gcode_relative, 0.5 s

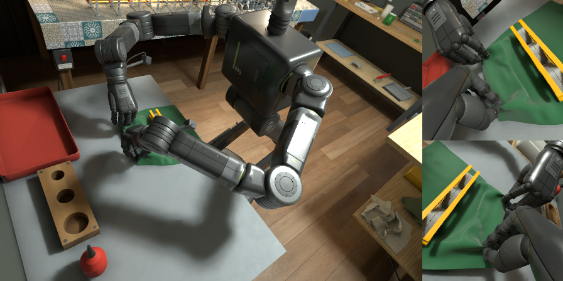R 500 -67 41, 0 -1 -100, 6 100 -1, 0, tips 15 35 123, 21 47 124, 4 45 125, -13 47 122, -28 49 109. L 511 65 39, 0 0 -100, -5 100 0, 0, tips 13 -39 122, 23 -48 125, 4 -53 124, -13 -47 121, -28 -49 110. Base. Camera 729 494 672, -52 -44 -73, -80 55 24

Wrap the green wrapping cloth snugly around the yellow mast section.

T1 G91 G1 X-1.8 Y0.0 Z6.6
T2 G91 G1 X-1.8 Y-0.1 Z6.4
T2 M100 (thumb) 0.0 -1.2 0.4
T2 M100 (middle) 0.0 1.0 -0.2
